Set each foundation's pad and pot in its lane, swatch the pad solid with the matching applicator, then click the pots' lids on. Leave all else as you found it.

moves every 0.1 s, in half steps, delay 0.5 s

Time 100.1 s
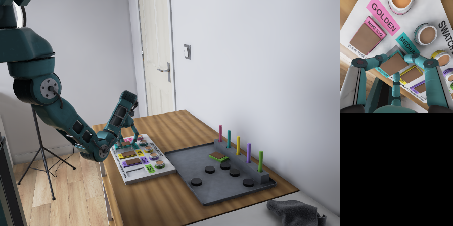C518 R441640566500600499563499422048t500468652i526515652m470517652e423616504

Ri488491495m514487494
R500500500500498500500i487491494m514487493
R501502503500494500500i487491494m514487493
R502506505502490501500i488491495m514487494
R502510505502490501500i488491495m514487494
R501512503500492500500i488491495m514487494
R502512501i488491495m514487494
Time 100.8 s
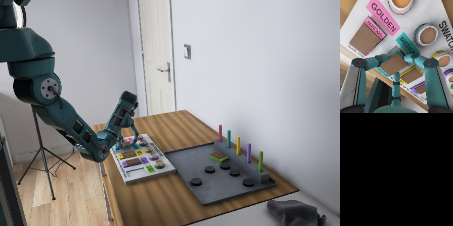C518 R441640566500600499563499422048t500468652i526515652m470517652e423616504

R500508500i488491495m514486494
R500506500i488491495m514486494
Ri488491495m514486494
Ri488491495m514486494
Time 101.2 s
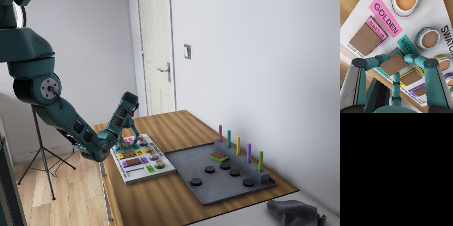C518 R441642567500600500567500426047t500468652i526515652m470517652e423616504

Ri488491495m514486494
Ri488491495m514486494
Ri489491495m514486494
Rt500507498i494495498m507493498
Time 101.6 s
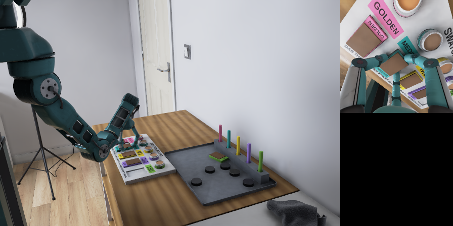C518 R441643567500600500569500427047t500468652i526515652m470517652e423616504

R500502500500502500500t500501500i499500500m501500500
Rt500499500i501500500m499500500
Rt500499500i501501500m499501500
R501494498t500498500i502501500m499501500
R503480499500502500500t500498500i502501500m498501500
R523466493501510498500t500491500i509505500m492504500
R553462481499522497500t500486499i513508500m488507500
R581468469498532499500t500483499i517510500m485509500
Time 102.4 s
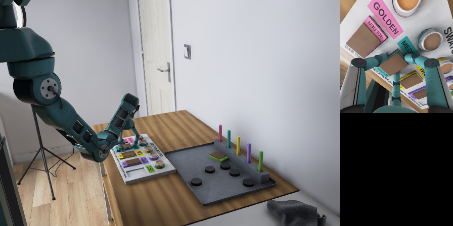C518 R441643567500600500568500427051t500466653i527516652m469518652e423616504

R596478463498538499500t500483500i517510500m484509500
R604488462498538499500t500483500i517510500m484509500
R604492462498538499500t500482500i516509500m484510500
R602494461496538498500t500482500i516509500m484510500
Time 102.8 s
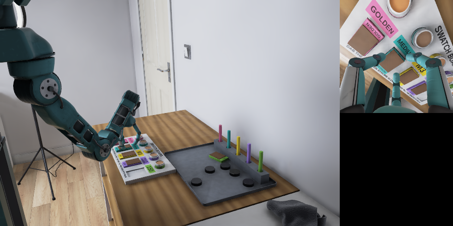C518 R446638565501600500562499422067t500458653i535520652m462522652e426615504

R602496461496538498500t500484500i515509500m485509500
R604496462498538499500m491505500
R604494462499538497500t500494500m497502500
R602494461499538497500
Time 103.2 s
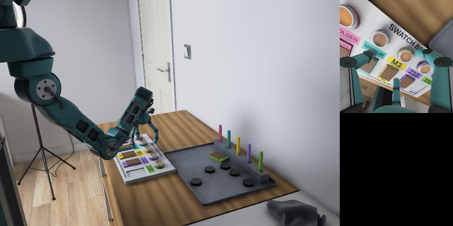C518 R467634557500600499538499408113t500436652i555532653m443533653e435612502

R602494461498538499500t500499500
R604494462498538499500
R604496462496538498500
R602496461496538498500
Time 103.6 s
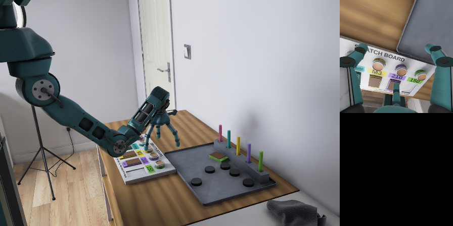C518 R486634550500600497514497401145t500420652i570540653m429541653e443609500

R601496463498538499500
R597498466499536497500
R590504467499534497500
R573510472498526499500
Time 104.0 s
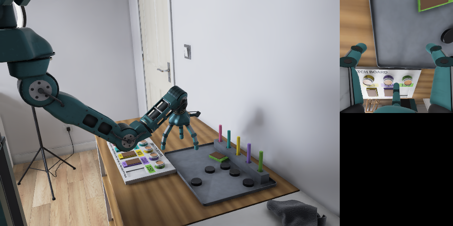C518 R508632542499600495486495401146t500418652i570541653m429541653e453602497

R553514481500520500500
R533514491501512498500
R514510498
R504506500
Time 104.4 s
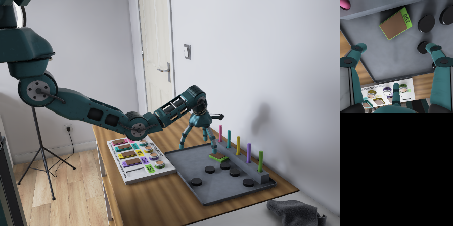C518 R529632534497600494460493408146t500419652i570541653m429541653e464591495

hold
hold
R499500502
hold
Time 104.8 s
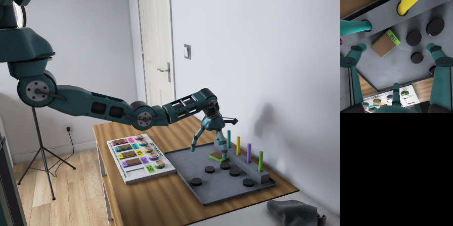C518 R539635530496600494449493414146t500419652i570541653m429541653e471580494

hold
hold
R500504500
R498512499
R497522501
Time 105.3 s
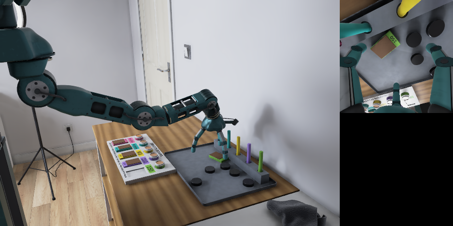C518 R539635530497600494449493414146t500419652i570541653m429541653e471581494

R497528501
R498530499
R498528499497500501500
R500520500
R500510500
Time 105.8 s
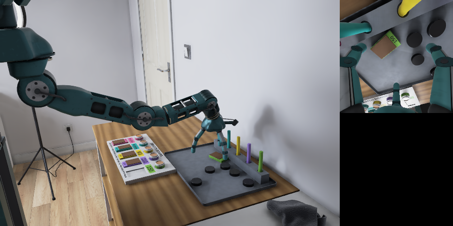C518 R539637530497600494449493414146t500419652i570541653m429541653e471581494

R496504498
R490502498
R484500497
R477500494
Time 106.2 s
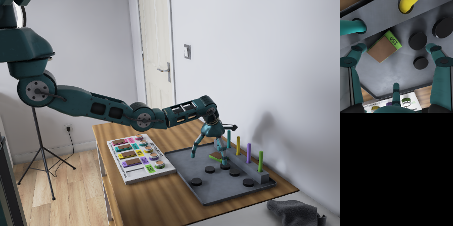C518 R539643530496600493449492414146t500419652i570541653m429541653e471581494

R471500491
R468500488
R469500486
R472500485
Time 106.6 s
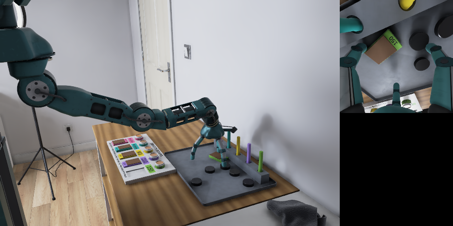C518 R538644530496600493449492414146t500418652i570541653m429541653e469585493

R478500485
R482500487500500500500
R488500492
hold
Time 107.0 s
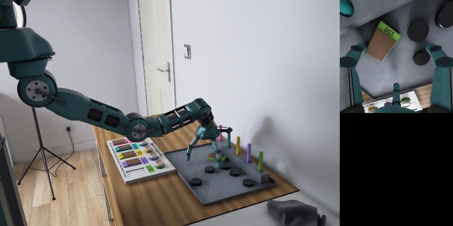C518 R532644528496600493449493414147t500418652i570541653m429541653e465592492

R498500499
hold
hold
R504486502t500501500i495497500m504498500
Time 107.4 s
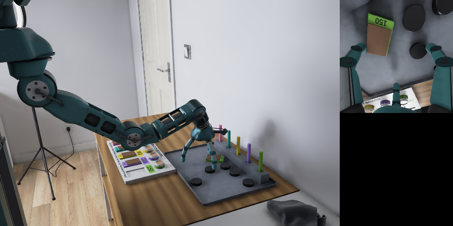C518 R527644525497600494449493414147t500418652i570541653m429541653e461599489

R505468503i491495500m509495500
R505442503503502499500i490494500m510494500
R501420503503506499500i491495499m509495499
R502404501503510499500i491495499m509495499
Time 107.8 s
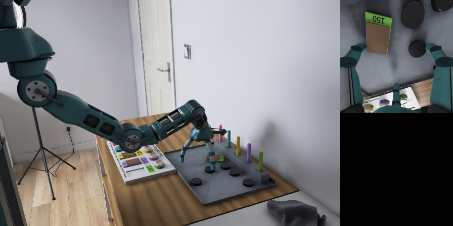C518 R527644525497600494449493414147t500418652i570541653m429541653e460599489

R501400503501512498500i490494500m509495500
R505400504501512498500i489494500m511494500
R511404510502512501500i489493500m511494500
R527424519502514501500i489494500m510494500
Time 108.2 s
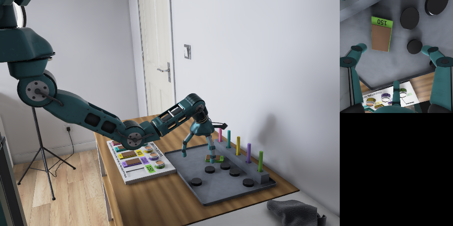C518 R527633525497600495447494415129t500419652i559534653m440535653e462596490

R538454528503514499500i489494500m510494500
R541510530501514498500t500505500i499499500m501499500
R538562528501512498500t500515501i495497499m505497499
R527592522502512496500t500511500i498499500m502499500
